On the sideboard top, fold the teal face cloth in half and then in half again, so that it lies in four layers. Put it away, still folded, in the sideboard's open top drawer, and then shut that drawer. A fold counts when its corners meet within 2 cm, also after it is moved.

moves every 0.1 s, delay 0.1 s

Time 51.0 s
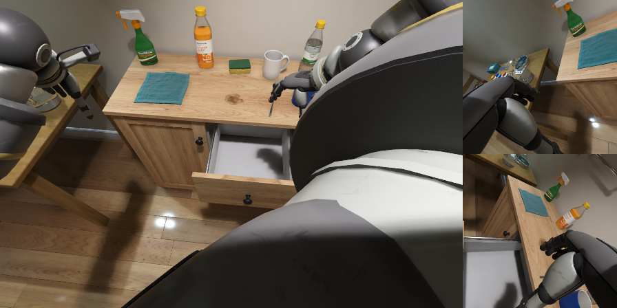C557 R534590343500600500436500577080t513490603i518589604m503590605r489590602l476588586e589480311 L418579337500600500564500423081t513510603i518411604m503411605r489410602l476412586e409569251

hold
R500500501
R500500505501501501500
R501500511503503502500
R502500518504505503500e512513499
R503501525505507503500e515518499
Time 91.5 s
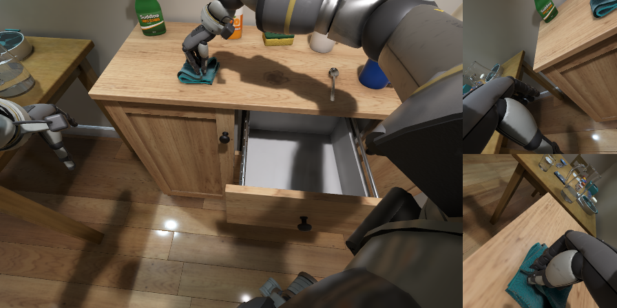C557 R479587377506600500400506506000t513532606i517545606m502543607r489539602l476540592e566542337 L425578308498600504537504407081t513510603i518411604m503411605r489410602l476412586e403570221

R500498500
R501497500
R501497500
hold
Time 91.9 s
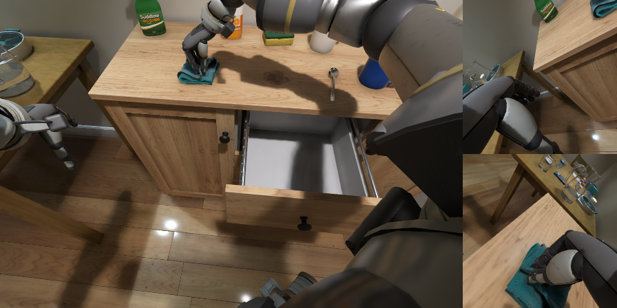C557 R479586377506600500400506506000t513532606i517546606m503543607r489539602l476540592e566541337 L425578308498600504537504407081t513510603i518411604m503411605r489410602l476412586e403570221

hold
hold
R503501501
R506502501
R508503501
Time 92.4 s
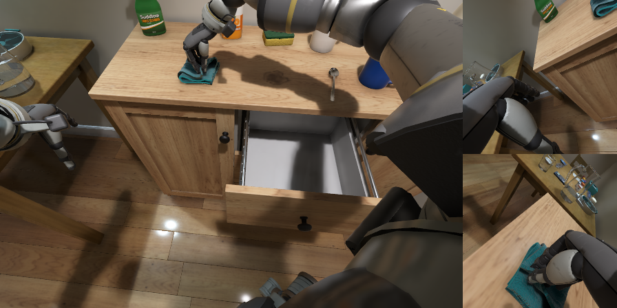C557 R480586377506600500400506506000t513532606i517546606m503543607r489539602l476540592e566541337 L425578308498600504537504407081t513510603i518411604m503411605r489410602l476412586e403570221

R508503500
R508502500
R507502501
R504501501
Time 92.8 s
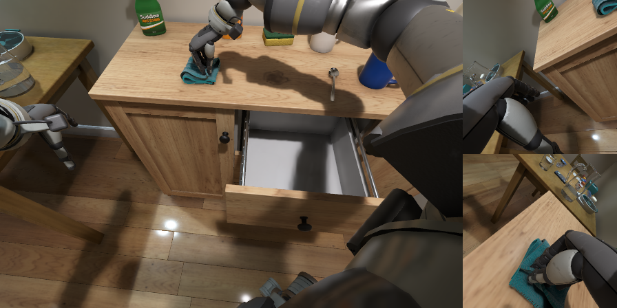C557 R484587377506600500400506506000t513532606i517546606m503543607r489539602l476540592e569541336 L425578308498600504537504407081t513510603i518411604m503411605r489410602l476412586e403570221

hold
hold
R503500499
R507500499
R509500499
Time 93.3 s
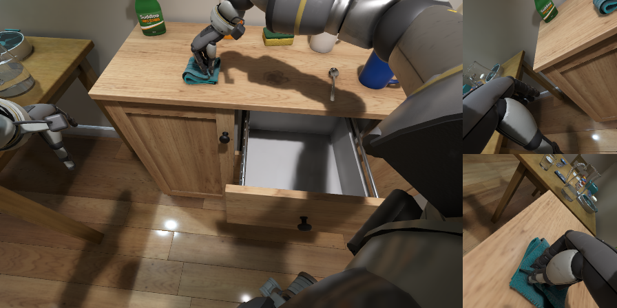C557 R485587377506600500400506506000t513532606i517546606m503543607r489539602l476540592e570541335 L425578308498600504537504407081t513510603i518411604m503411605r489410602l476412586e403570221

R508500499
hold
hold
hold
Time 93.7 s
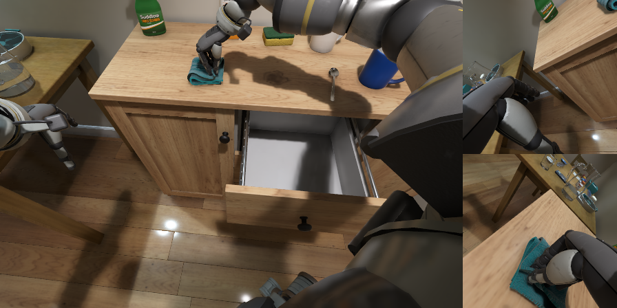C557 R488587377506600500400506506000t513532606i517546606m503543607r489539602l476540592e573541334 L425578309498600504537504407081t513510603i518411604m503411605r489410602l476412586e403570221

R502500500t501519493i500490496m501494496r500502500l500502501
R504499500t500505497i501501499m500504498r499510501l498510502
R505499500t500489499i501513500m500515499r499519501l499519501
R505498500t500484498i500514499m501518498r500518500l500519500
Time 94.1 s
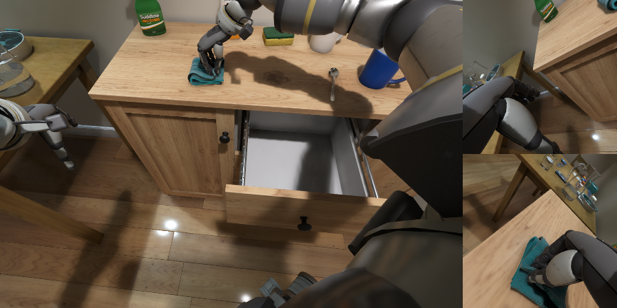C557 R489587377506600500400506506001t513533606i518547606m503546606r489544603l475545593e573541334 L425578308498600504537504407081t513510603i518411604m503411605r489410602l476412586e403570221

R505498499t500482499i500515499m501516499
R505497499t500490499i500508499m501508499r501508499l501506499
R504492500i500503500m500502500l501505499
R502485501t500501500i500499500m500498500r500502500l501502499
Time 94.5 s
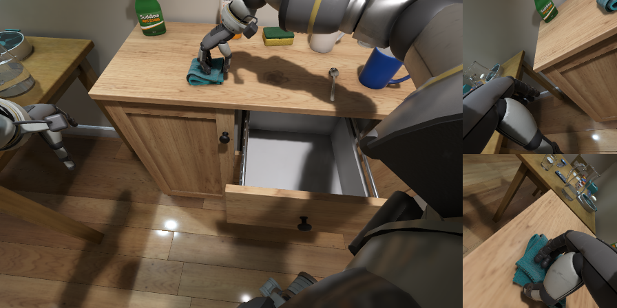C557 R491586376506600500400506506033t513516604i518563605m504563605r489560602l476561592e575540334 L425578308498600504537504407081t513510603i518411604m503411605r489410602l476412586e403570221

R496478504500500499500t500498500i500502500m500502500r500504500l501504499
R490476507500499497500t500497500i500503500m500503500r500504500l500504500e484491508
R479485512500497496500l500504500e470494512
R472496515500496495500
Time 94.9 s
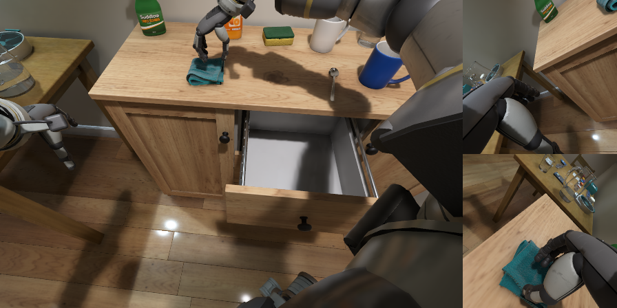C557 R488577379508600500400508505037t513515604i518564605m504564605r489565602l477567592e573537335 L425578308498600504537504407081t513510603i518411604m503411605r489410602l476412586e403570221

R475502512500497495500
R484501507
R494499503
hold
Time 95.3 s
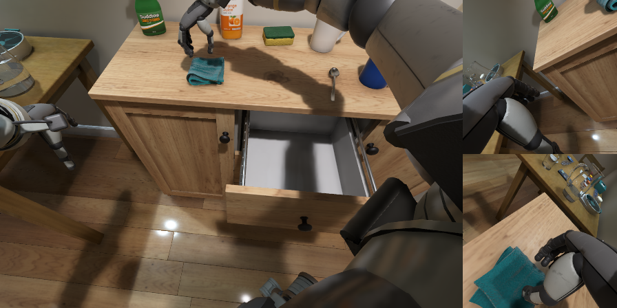C557 R479577383514599500401514501039t513514604i518565605m504565605r489566602l477568592e559537339 L426578308498600504537504407081t513510603i518411604m503411605r489410602l476412586e403570221

hold
R500501500
hold
R500500500
R503501499500500501500t500503500i500497500m500497500r500497500l500497500
R509504497500501503500t500505500m500499500
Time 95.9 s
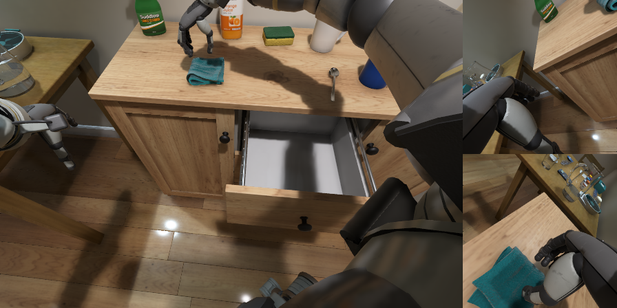C557 R479577383513599500401513501039t513514604i518565605m504565605r489566602l477568592e558537339 L425578308498600504537504407081t513510603i518411604m503411605r489410602l476412586e403570221

R518509494500502508500t500501500i500499500r500499500l500499500
R527514490500503513500t500502500i500498500m500499500r500499500l500499500
R528519490500503512500t500499500i500499500
R518522493500502507500
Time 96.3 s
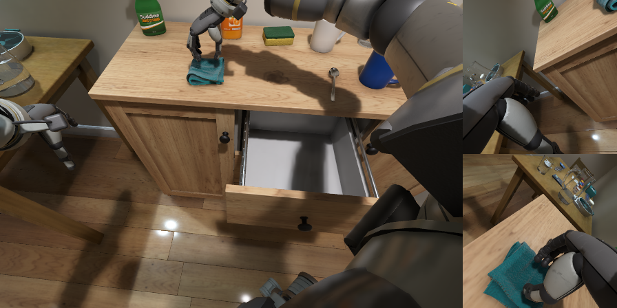C557 R486581380503600500400503504034t513516604i518563605m504564605r489564602l477565592e570540335 L425578308498600504537504407081t513510603i518411604m503411605r489410602l476412586e403570221

R507522497500501503500
R502517499
R501509500
hold
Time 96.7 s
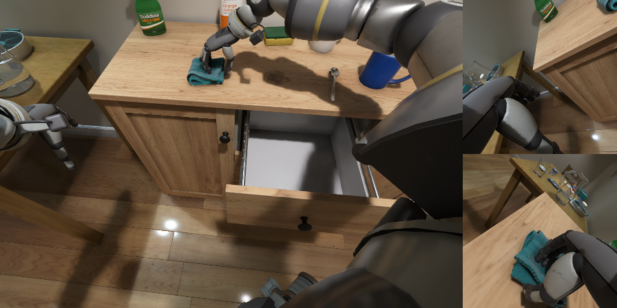C557 R491589378496600500400496506033t513516604i518562605m504563605r489563602l477565592e578542332 L426578308498600504537504407081t513510603i518411604m503411605r489410602l476412586e403570221

Ri500501500
Rt500501500i500498500m500499500r500498500l500498500
R500501500t500504500i500495500m500495500r500495500l500495500
Rr500495500l500495500
Rt500504500i500494500m500495500r500495500l500495500
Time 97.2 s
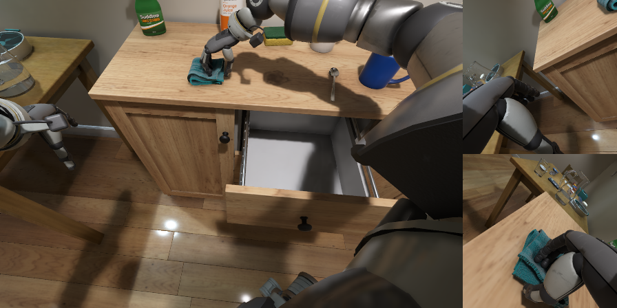C557 R491590379496600500400496506031t513517604i518561605m504562605r489561602l476563592e577542332 L425578308498600504537504407081t513510603i518411604m503411605r489410602l476412586e403570221

Rt500504500i500494500m500495500r500495500l500495500
Ri500494500m500495500r500495500l500495500
Rt500503500i500494499m500495500r500495500l501495500
Rt500504500i500494499m500495500r500494500l501495500
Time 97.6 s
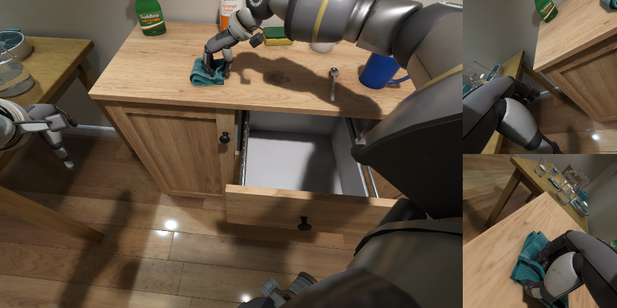C557 R491590379496600500400496506021t513521604i518554606m504555605r489555602l476556592e577542332 L425578308498600504537504407081t513510603i518411604m503411605r489410602l476412586e403570221

Ri500494500m500495500r500494500l500495500
Rt500504500m500495500r500494500l500495500
Rt500504500i500495500m500495500r500494500l500495500
Rt499505500i500493499m500495500r500494500l500495500
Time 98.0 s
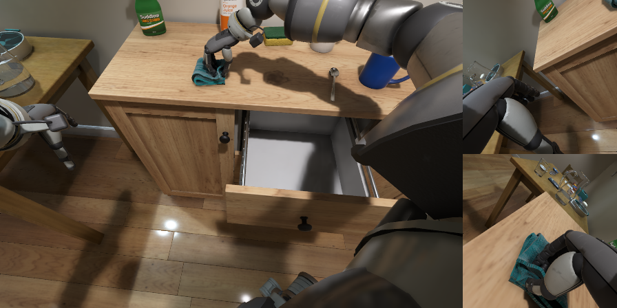C557 R491590379496600500400496506012t513524604i518549606m504550605r489548603l477550592e577542332 L425578308498600504537504407081t513510603i518411604m503411605r489410602l476412586e403570221

Rt499505500i500493499m500495500r500494499l500495500
Rt500506500i500493499m500495500r500494499l500495500
Rt500507500i500493499m500494500r500495500l500495500
Rt500508499i499493498m500493499l500496500
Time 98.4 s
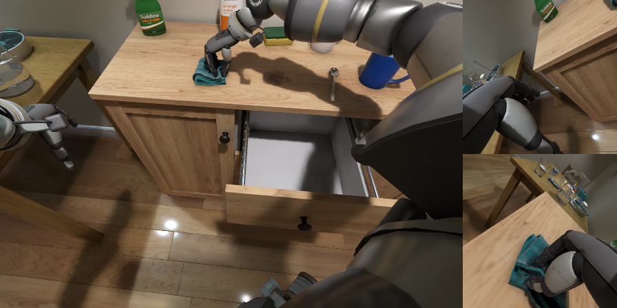C557 R491590379496600500400496506005t513527605i518545606m504546606r489542602l476544592e577542332 L425578308498600504537504407081t513510603i518411604m503411605r489410602l476412586e403570221

Rt500505499i499496499m500495499
Rt501512497i499494498m500496498
Rt502519494i499491496m501494496
Rt502523492i499489496m501493496
hold
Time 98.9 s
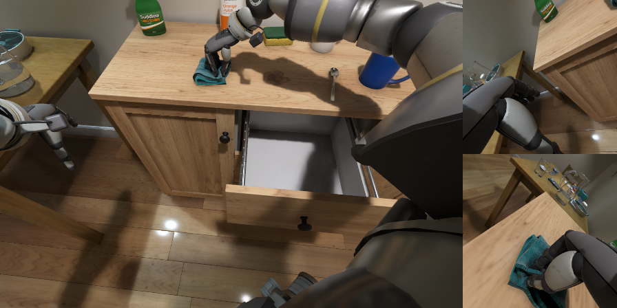C557 R491590379496600500400496506002t513528606i518543606m504544607r489539603l476540592e577542332 L425578308498600504537504407081t513510603i518411604m503411605r489410602l476412586e403570221

R500498500
R499494500
R497488500
R495484500e498492502
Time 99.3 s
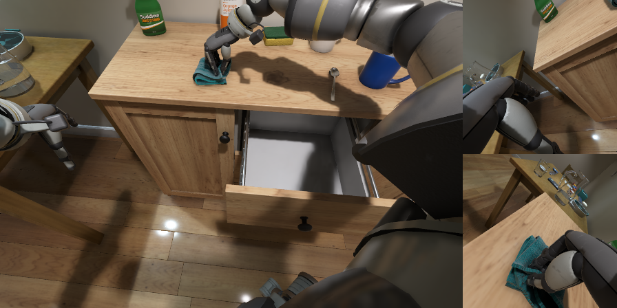C557 R491588379496600500400496506001t513529606i521542605m504543606r489539603l476540592e577542332 L425578308498600504537504407081t513510603i518411604m503411605r489410602l476412586e403570221

R495485500
R496490500
R497496500
hold
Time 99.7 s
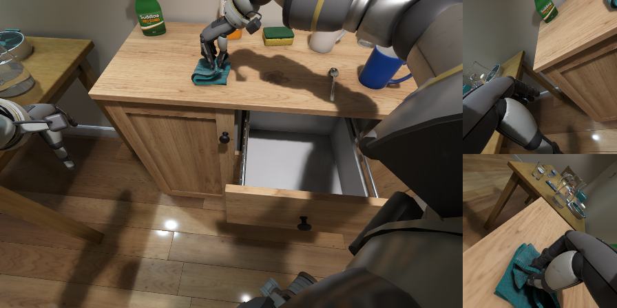C557 R489583379496600500400496506001t513529606i521542605m504543606r489539603l476540592e576540333 L425578309498600504537504407081t513510603i518411604m503411605r489410602l476412586e403570221

hold
hold
R496496501
R489490501
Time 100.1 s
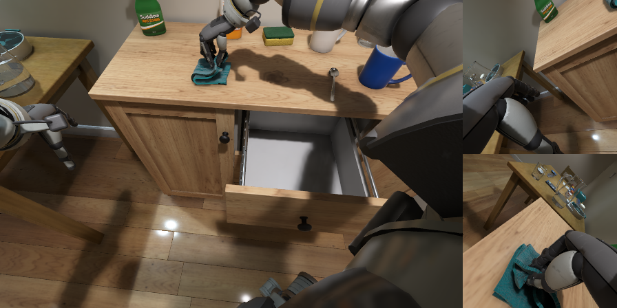C557 R488582379496600500400496506001t513529606i521542605m504543606r489539603l476540592e576540333 L425578308498600504537504407081t513510603i518411604m503411605r489410602l476412586e403570221

R477485501500500499500
R466484501500500498500
R459491501500500497500
R457501501500500497500
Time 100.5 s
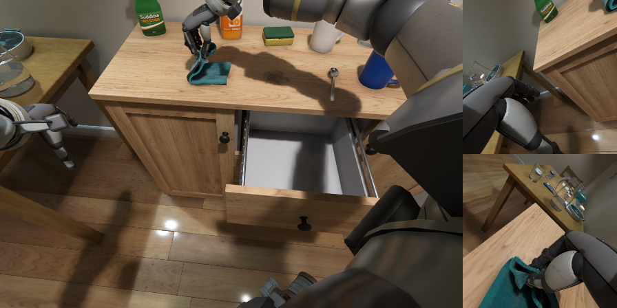C557 R477576379498600500400498506001t513529606i521542605m504543606r489539603l476540592e568539336 L425578309498600504537504407081t513510603i518411604m503411605r489410602l476412586e403570221

R460511502
R465518502
R472523501
R479524501
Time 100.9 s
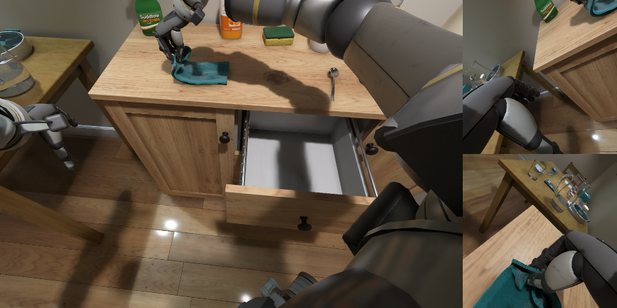C557 R461582380500600500400500506001t513529606i521542605m504543606r489539603l476540592e551542339 L425578308498600504537504407081t513510603i518411604m503411605r489410602l476412586e403570221

R485520501e485505499
R490514501t501520493
R494506500t501513495i497496498m499499498r500506500l498505501
R495502500t500498498i498508500m499511499r499514501l498514501
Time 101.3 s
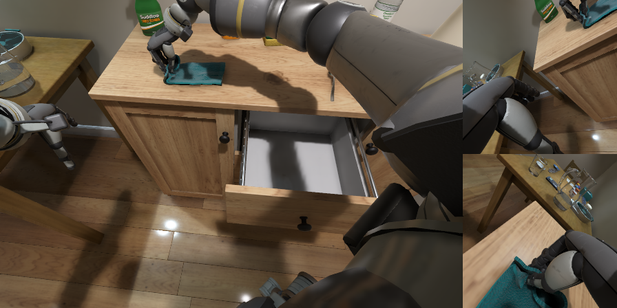C557 R455589380500600500400500506001t513529606i521542605m504543606r489539603l476540592e544545339 L425578309498600504537504407081t513510603i518411604m503411605r489410602l476412586e403570221

R495500501t500488499i498518501m500514500r499523501l500523500
R495498500t500486499i499519500m501517499r500516500l501517500
R496498500t500486500i498516499r502507498l501509499
R496496500t500494500i499506499m500506499r501505499l502505499
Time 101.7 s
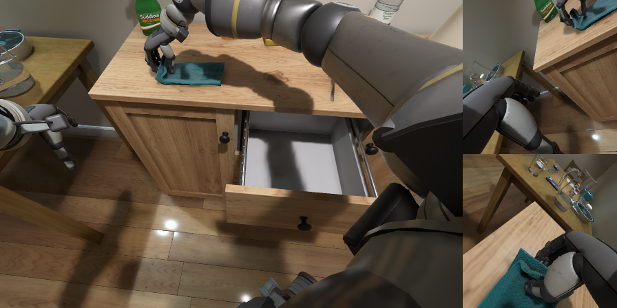C557 R453589380500600500400500506027t513519604i518559606m504559605r489559603l475561593e542545339 L425578309498600504537504407081t513510603i518411604m503411605r489410602l476412586e403570221

R496491500t500499500
R498483500
R505477500r500501500
R515475500
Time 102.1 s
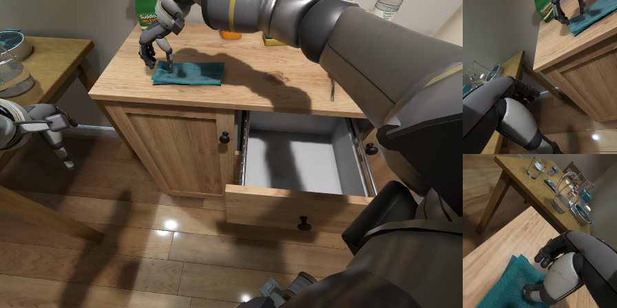C557 R452584380500600500400500506034t513516604i518563605m503563605r489563602l477565592e540543339 L425578309498600504537504407081t513510603i518411604m503411605r489410602l476412586e403570221

R531484499500500501500
R545495498
R552503498500500501500e551498494
R552503498500500502500
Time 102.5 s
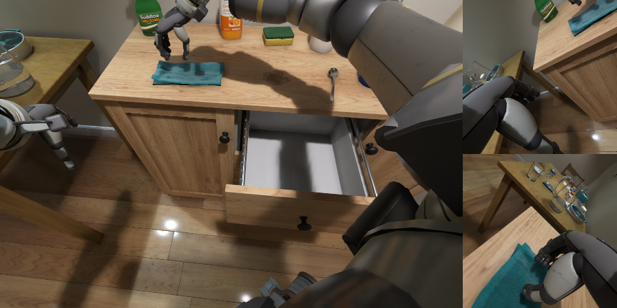C557 R467578380499600500400499506034t513516604i518563605m503563605r489563602l477565592e553541339 L425578309498600504537504407081t513510603i518411604m503411605r489410602l476412586e403570221

R548503498
R542502498499500501500
R530502498
R519501499500500501500
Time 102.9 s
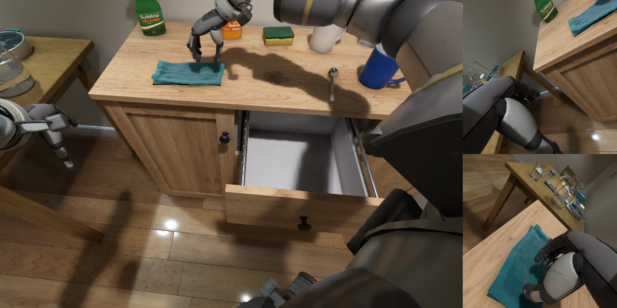C557 R486579379496600500400496506034t513516604i518563605m503563605r489563602l477565592e572540335 L425578309498600504537504407081t513510603i518411604m503411605r489410602l476412586e403570221

R509501500
R503500500
hold
hold
R500506497
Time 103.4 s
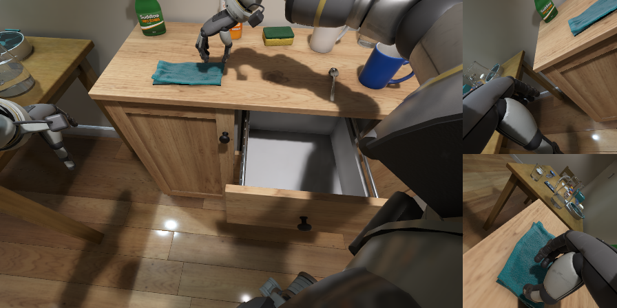C557 R490579379496600500400496506034t513516604i518563605m503563605r489563602l477565592e577539333 L425578309498600504537504407081t513510603i518411604m503411605r489410602l476412586e403570221

R501513494
R503521492
R503525492
R502521495
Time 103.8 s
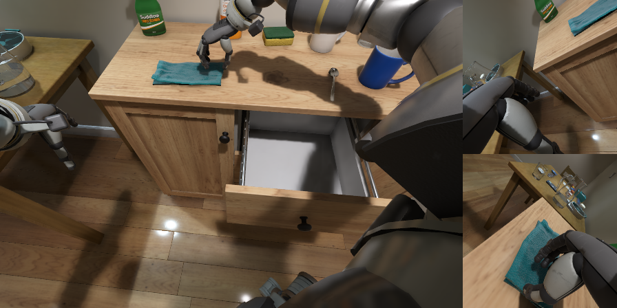C557 R490585377496600500400496506034t513516604i518563605m503563605r489563602l477565592e578541332 L425578309498600504537504407081t513510603i518411604m503411605r489410602l476412586e403570221

R501514498
R500506500
hold
hold
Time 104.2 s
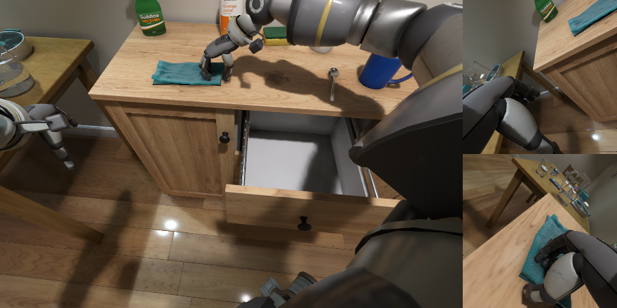C557 R491591375496600500400496506034t513516604i518563605m503563605r489563602l477565592e579542331 L425578309498600504537504407081t513510603i518411604m503411605r489410602l476412586e403570221

Rt500501500i500499500m500499500r500498500l500499500
Rt500504500i500495500m500496500r500495500l500495500
Rr500494500
Rt500504500i500495500m500496500r500495500l500496500
Rt500503500i500495500m500496500r500494500l500495500
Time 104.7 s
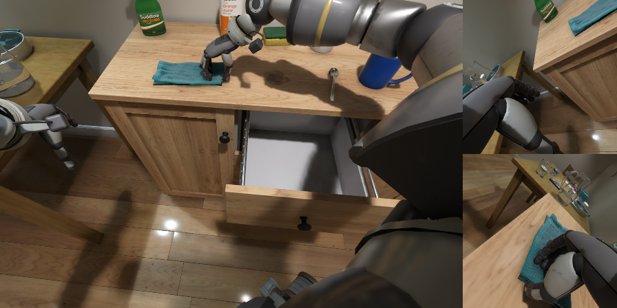C557 R491591375496600500400496506027t513519604i518559605m503559605r489558602l477560592e579542331 L425578309498600504537504407081t513510603i518411604m503411605r489410602l476412586e403570221

R500501500t500503500i500495500m500496500r500494500l500495500
Rt500503500i500495500m500496500r500494500l500495500
Rt500504500i500495500m500496500r500494500l500495500
R500500500t500504500i500494500m500496500r500494500l500495500
